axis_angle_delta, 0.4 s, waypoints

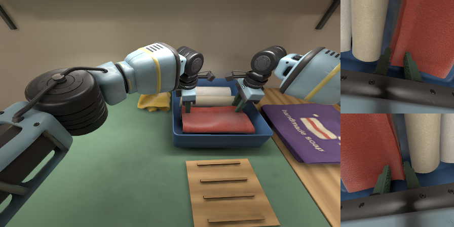R 632 -285 53, 10 6 -99, 99 -1 10, 28. L 630 -74 51, 10 -10 -99, -100 0 -10, 28. Base. Head 0 45. Camera 224 0 418, 71 0 -71, 0 -100 0

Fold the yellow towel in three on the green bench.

right position: 0.2 0.0 0.8; rotation: -0.01 -1.00 0.00 1.0
left position: 0.1 0.0 0.7; rotation: -0.70 -0.66 -0.26 1.9
base: 0.0 0.0 0.0
head: 0.0 -0.1
